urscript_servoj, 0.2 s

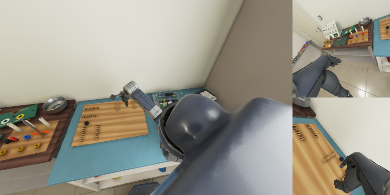R joints 60 36 -52 91 19 -77 18, 534 -388 123, 0 0 -100, 93 -35 0, 25, tips 15 19 124, 15 74 125, 6 43 74, -10 40 66, -21 39 60. L joints 93 77 -44 115 85 -101 14, 354 394 374, 0 0 -100, -100 0 0, 96, tips 15 12 123, 21 -106 124, 4 -106 125, -13 -107 122, -28 -104 102. Torso joints 577. Base. Head -52 44. Camera 83 -64 693, 44 -57 -70, -79 -62 0
servoj([1.0508, 0.6323, -0.9011, 1.5933, 0.3301, -1.3446, 0.3110]) # right
rq_move(189) # right
set_thumb([0.015, 0.019, 0.124]) # right
set_index([0.015, 0.074, 0.125]) # right
set_middle([0.006, 0.043, 0.074]) # right
set_ring([-0.010, 0.040, 0.066]) # right
set_little([-0.021, 0.039, 0.060]) # right
servoj([1.6211, 1.3358, -0.7688, 2.0096, 1.4905, -1.7707, 0.2363]) # left
rq_move(0) # left
set_thumb([0.015, 0.012, 0.123]) # left
set_index([0.021, -0.106, 0.124]) # left
set_middle([0.004, -0.106, 0.125]) # left
set_ring([-0.013, -0.107, 0.122]) # left
set_little([-0.028, -0.104, 0.102]) # left
set_torso([0.577])
set_base([0.000, 0.000, 0.0000])
set_head([-0.9057, 0.7688])

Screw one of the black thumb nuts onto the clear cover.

servoj([0.9306, 0.6696, -0.9171, 1.5532, 0.3252, -1.3319, 0.3775]) # right
rq_move(188) # right
set_thumb([0.015, 0.018, 0.124]) # right
set_index([0.015, 0.075, 0.125]) # right
set_little([-0.021, 0.040, 0.059]) # right
set_base([0.000, 0.000, -0.0001])
